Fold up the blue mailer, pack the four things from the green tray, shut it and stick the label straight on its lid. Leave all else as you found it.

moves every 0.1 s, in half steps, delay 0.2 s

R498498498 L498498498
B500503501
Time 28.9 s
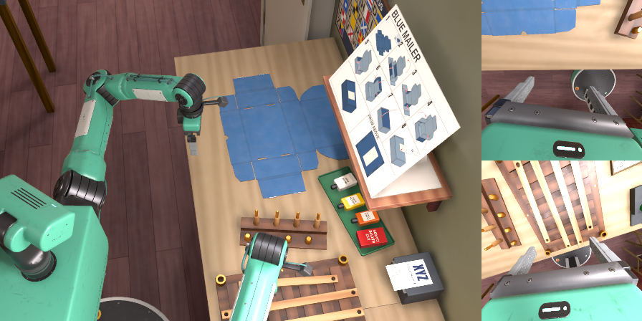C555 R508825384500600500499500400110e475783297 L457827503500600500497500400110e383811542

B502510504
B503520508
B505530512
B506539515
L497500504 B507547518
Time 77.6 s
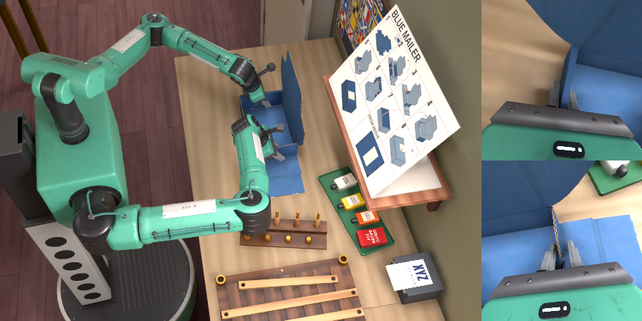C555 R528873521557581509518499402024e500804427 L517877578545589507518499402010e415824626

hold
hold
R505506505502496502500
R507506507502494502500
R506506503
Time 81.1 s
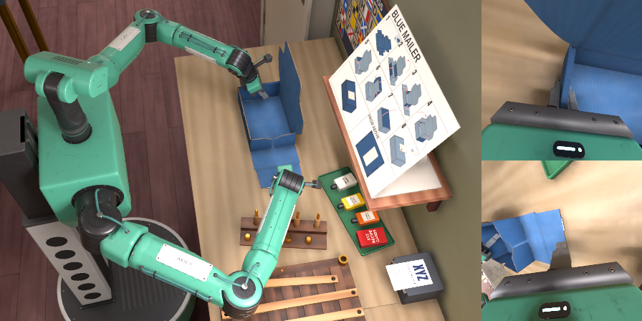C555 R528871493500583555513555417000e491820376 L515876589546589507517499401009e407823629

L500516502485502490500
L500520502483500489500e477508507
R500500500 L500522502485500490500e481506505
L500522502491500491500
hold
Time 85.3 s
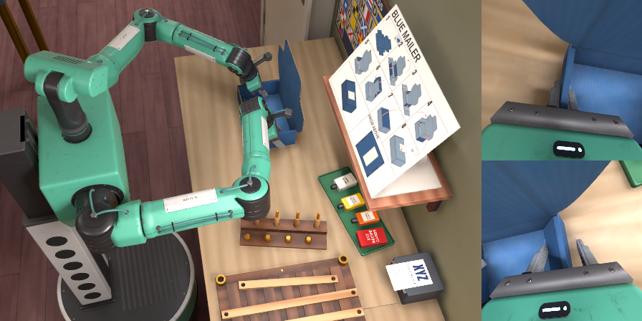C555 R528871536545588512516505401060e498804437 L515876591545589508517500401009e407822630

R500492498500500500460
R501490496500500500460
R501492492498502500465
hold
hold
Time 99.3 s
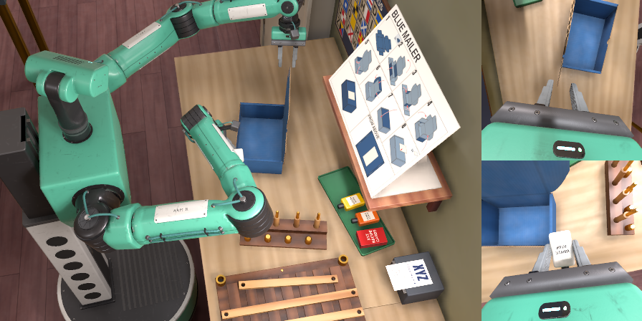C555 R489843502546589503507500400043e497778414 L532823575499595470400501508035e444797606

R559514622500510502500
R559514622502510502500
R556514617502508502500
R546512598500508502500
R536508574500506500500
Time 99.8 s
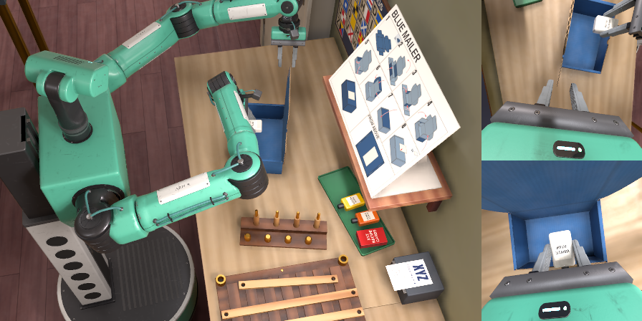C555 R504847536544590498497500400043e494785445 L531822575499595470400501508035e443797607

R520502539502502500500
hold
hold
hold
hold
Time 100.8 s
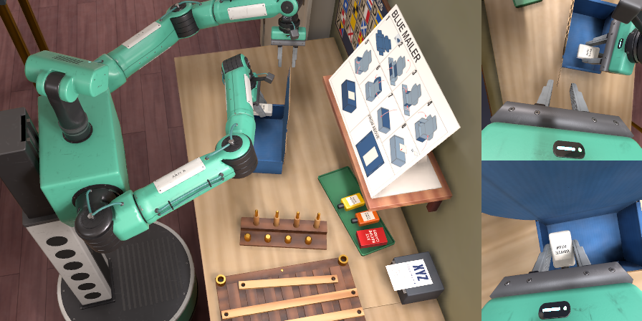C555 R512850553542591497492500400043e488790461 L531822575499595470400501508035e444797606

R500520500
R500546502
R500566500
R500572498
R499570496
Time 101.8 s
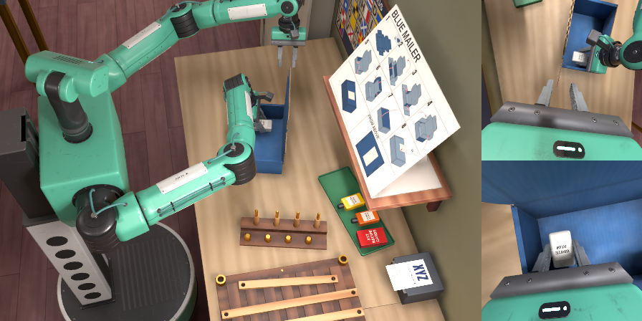C555 R513873553542591497492500400043e489802464 L532822574499596470400501508035e444797606

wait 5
R499496496
hold
R499498496
hold
hold
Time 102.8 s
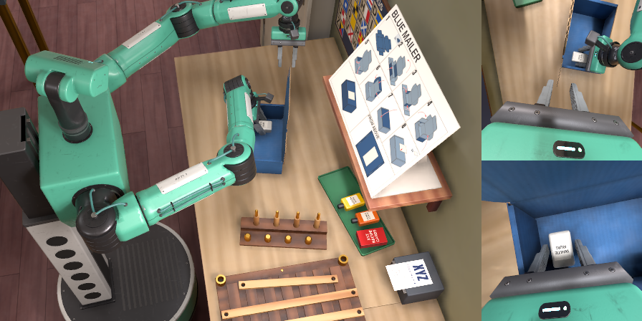C555 R513874553542591496492500400054e488803464 L531822574499595470400501508035e444797606

R492466499
R484432498
R478402497
R476388486500500500503
R484406445500496498500
R494438402500492498500
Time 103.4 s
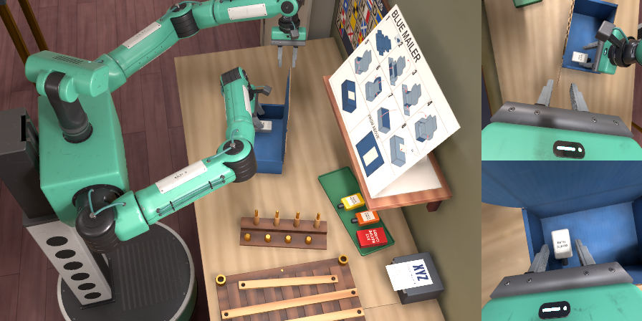C555 R510862553542591497492500400054e489796463 L532822574499595470400501508035e444797606

R502460375500492498500
R503470369500490498500
R501474371500490498500
R501474371500490498500
R503476371500490498500
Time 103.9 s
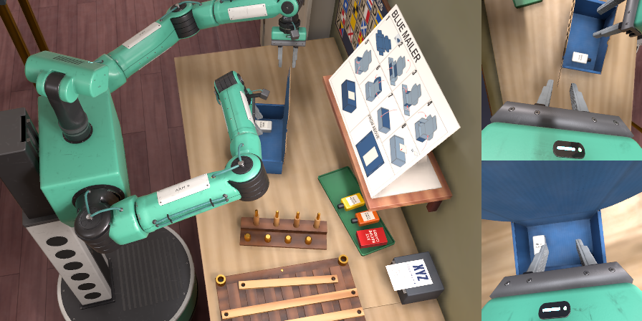C555 R509845528544590500499501400057e496783436 L532822574499596470400501508035e444797606

R503476369498490498500
R505476367498490498500
R513476371500490500500
R536480380500490500500
R564486394498490498500
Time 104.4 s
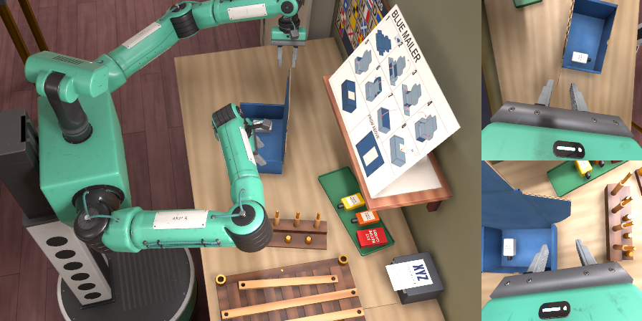C555 R510838493547588505509501400057e495779398 L531822574499595470400501508035e443797607

R592494423498490498500e471518419
R612500450498490498500e486522458
R621510471499490496500e500524488
R623522486501490496500e511526510
R622536498501490496500
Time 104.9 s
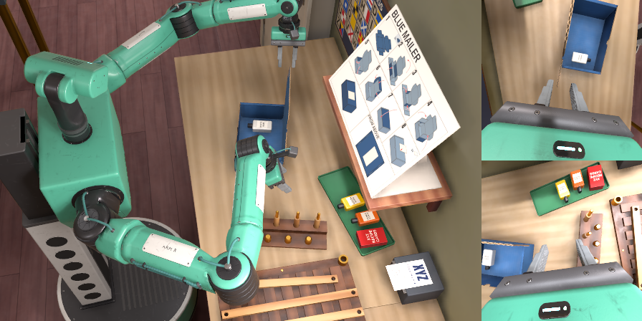C555 R530835469547588510520501402057e488783371 L531822574499596470400502508035e444797606

R615550505501490496500
R607566514501488496500
R596574520501490496500
R576568519501492496500
R554550516501494496500
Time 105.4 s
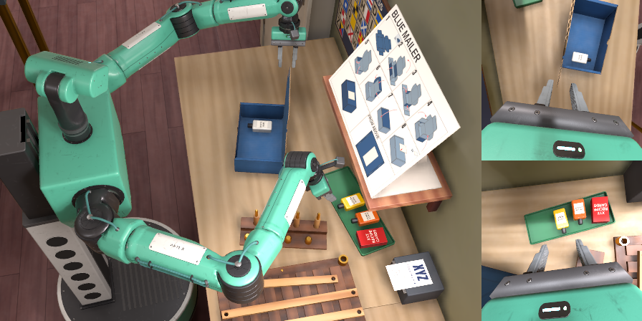C555 R563846468548587515530500404057e492792377 L532822574499596470400501508035e444797607

R529526510500496498500
hold
R498500502
hold
hold
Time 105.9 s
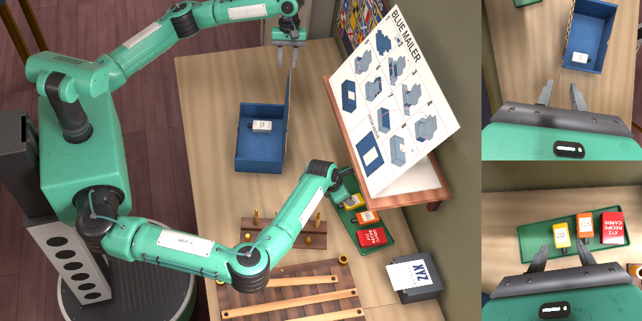C555 R576858471548586518534500406057e496799385 L532822574499596470400501508035e443797607

hold
R498498502
hold
R496498501
hold
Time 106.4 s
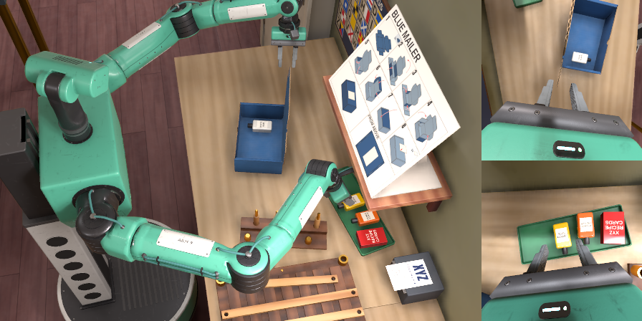C555 R576858472548586518534500406057e496799385 L532822574499596470400501508035e443797607

R498498500
hold
R506512503500500502500
R521536509497500506500
R530550513497500510500
R527550510497500510500
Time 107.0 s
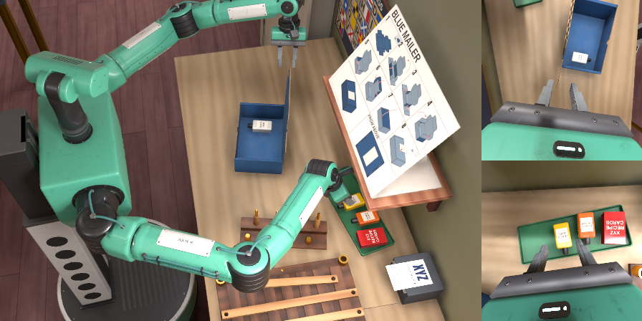C555 R577859472548586517534500406057e496800386 L531822574499596470400501508035e443797607

R521542507497500508500
R517538507497500506500
R514528504499500504500
hold
hold
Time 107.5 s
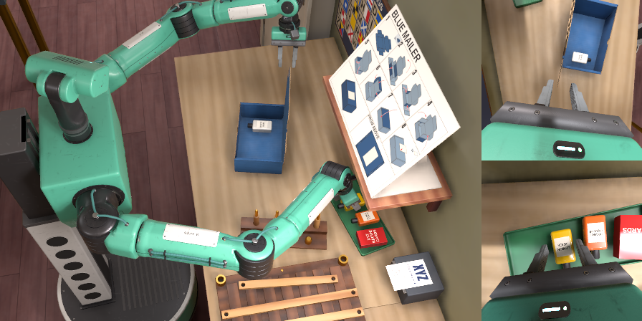C555 R584872475541590515534500406057e499807398 L532822574499596470400501508035e443797607

hold
R498498500500500500490
R498498500
hold
hold
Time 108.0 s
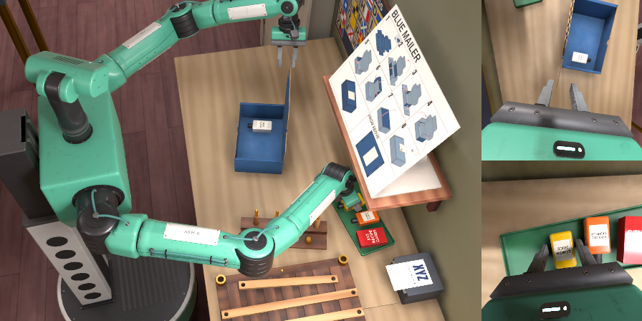C555 R585874475540591515534500406057e499808400 L531822574499596470400501508035e443797607

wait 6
R498498498
hold
hold
hold
R498496498500500500497
hold
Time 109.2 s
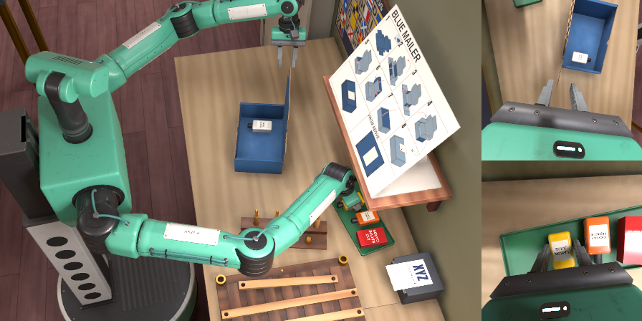C555 R585874475540591515534500406047e499808400 L532822574499596470400501508035e443797607

R498498500500500500497
R496498499
hold
R498498498
hold
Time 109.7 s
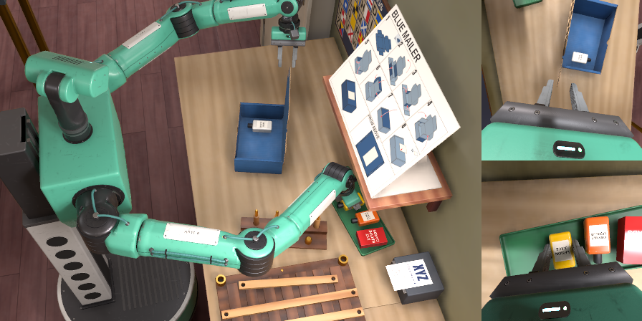C555 R585874475539591515534500406043e499808400 L532822574499596470400501508035e443797607

hold
R484476496501500494500
R471452492503500490500
R464434487503502490500
R457426488503502490500e488458458
R443412492503504494500
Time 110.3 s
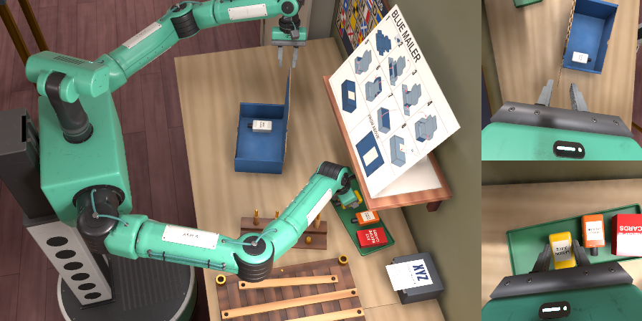C555 R581867474544589516534500406043e498805395 L532822574499596470400501508035e443797607

R426400493500508500500
R416396496500508502500
R410400497500508502500
R399416497500510502500
R387436500499510504500e483458479
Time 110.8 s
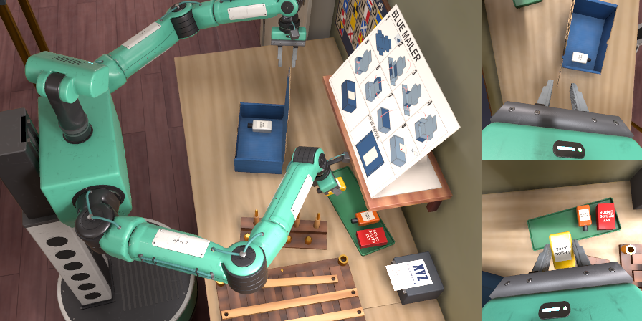C555 R563843472547587514529500404043e494791382 L531822574499596470400501508035e443797607

R377464500499510504500e485466482
R370490501499510504500e488480484
R368512503499510504500e495490495
R370522505500510502500e500492502
R370528505500510502500
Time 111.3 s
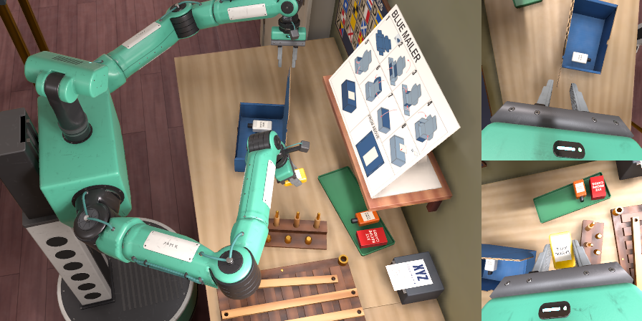C555 R531832472547588510520500402043e489781375 L531822574499596470400501508035e443797607

R370530507499510504500
R372530520499508504500
R383532537499508504500
R422532574499510504500e536496612
R468528605499510504500e533502636
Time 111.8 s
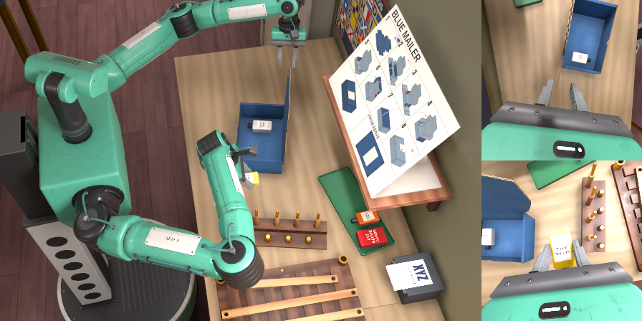C555 R497840475546588505511500401043e490779380 L531822574499596470400501508035e444797606

R511522619499510504500e526512629
R539516619499510504500e515516617
R552510617502508502500
R556510615502508502500
R558508616500510500500
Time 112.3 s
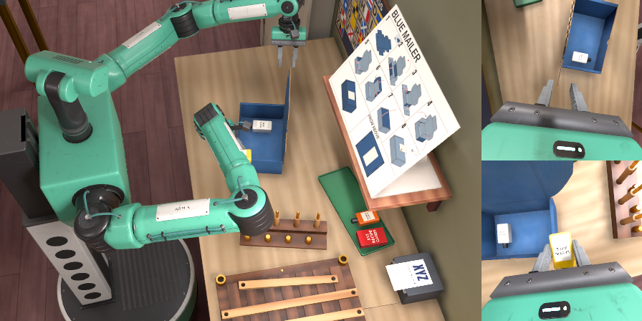C555 R496847505544590500501500400043e497780413 L532822574499596470400501508035e444797606

R556510613500508500500
R547506596502506500500
R535504568502506500500
R519500535
hold
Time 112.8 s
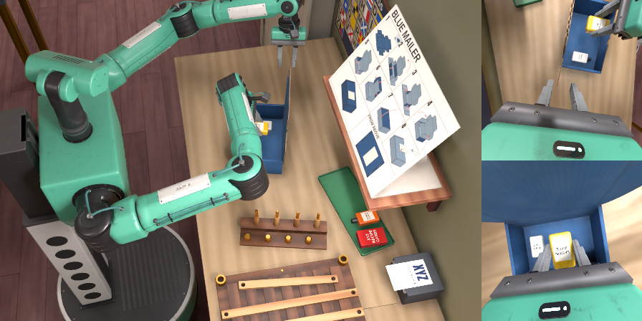C555 R510850534542591496493499400043e495786441 L532823575499595470400501508035e443797607

hold
hold
hold
hold
R499522496
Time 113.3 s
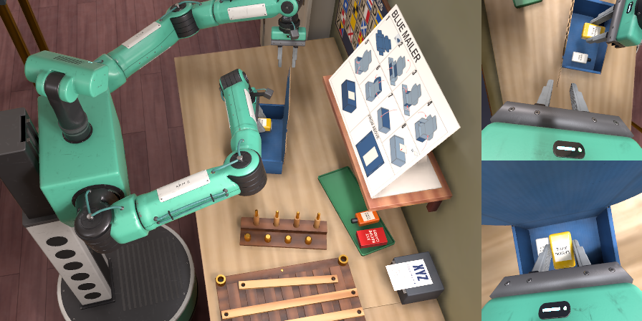C555 R511850537543590497492500400043e494787446 L531822574499596470400501508035e444797607

R499546496
R499564496
R498570498
R496568497
R496558497
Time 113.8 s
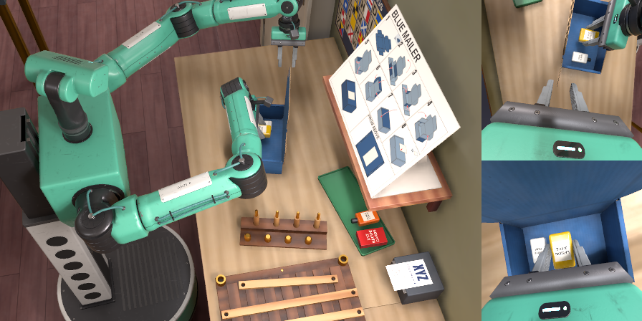C555 R511861536542590497492500400043e495791446 L532822574499596470400501508035e444797607

R498540498
R499526496500500500511
R498510498
hold
hold
